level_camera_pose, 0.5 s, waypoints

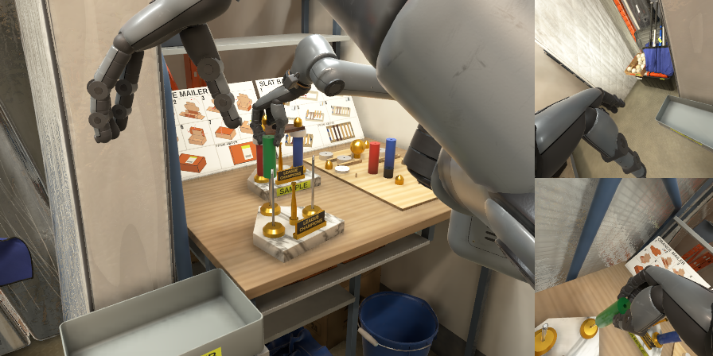R -4 285 941, -4 100 0, -81 -3 58, 22, tips 16 26 124, 25 66 125, 6 64 124, -14 42 57. L -99 101 412, 1 100 1, 100 -1 6, 96, tips 17 13 122, 29 -106 123, 6 -107 125, -18 -107 121. Base. Camera 509, -1 38 93, 100 3 0
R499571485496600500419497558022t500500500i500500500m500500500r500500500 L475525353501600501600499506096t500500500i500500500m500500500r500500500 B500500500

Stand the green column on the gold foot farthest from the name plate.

R499590485496600500419497558007t503521494i499487496m500493497r500499501
